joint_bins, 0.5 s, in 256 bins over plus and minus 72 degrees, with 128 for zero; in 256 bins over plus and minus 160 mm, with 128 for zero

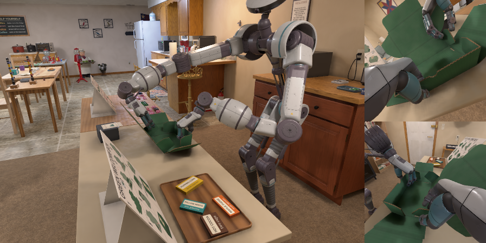R joints 99 17 -97 36 133 -84 -66, 809 -99 83, -46 -2 -89, 6 100 -5, 28, tips 21 34 153, 30 82 155, 6 82 155. L joints 45 25 -41 113 6 -85 49, 658 72 22, 2 0 -100, -100 -7 -2, 0, tips 19 -45 153, 26 -62 153, 6 -63 152. Torso joints 476. Base. Camera 1126 1207 586, -35 -87 -35, -93 38 -2

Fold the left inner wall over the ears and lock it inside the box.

127 129 127 130 128 130 128 19 128 134 128 128 122 128 128 121 128 128 128 128 128 128 128 128 0 128 128 128 128 128 128 128 128 128 128 128 128 128
